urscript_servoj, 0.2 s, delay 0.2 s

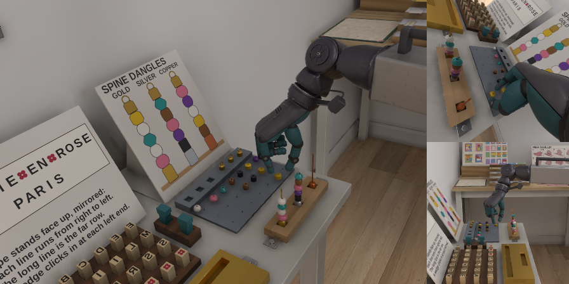R joints -11 91 165 29 -73 -54, 706 224 836, -7 -2 -100, 47 88 -5, 6, tips 15 29 122, 16 65 122, 6 36 87, -9 31 78, -19 32 70. Torso joints 528. Base. Camera 186 635 1300, 76 -39 -51, -51 -85 -11
servoj([-0.1907, 1.5902, 0.165, 0.5085, -1.2666, -0.9493])
rq_move(237)
set_thumb([0.015, 0.029, 0.122])
set_index([0.016, 0.065, 0.122])
set_middle([0.006, 0.036, 0.087])
set_ring([-0.009, 0.031, 0.078])
set_little([-0.019, 0.032, 0.070])
set_torso([0.528])
set_base([0.000, 0.000, 0.0000])

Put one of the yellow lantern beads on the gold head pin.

servoj([-0.1919, 1.5651, 0.165, 0.5124, -1.2436, -0.9612])
set_middle([0.006, 0.037, 0.087])
set_little([-0.018, 0.032, 0.071])
set_base([0.000, 0.000, -0.0002])
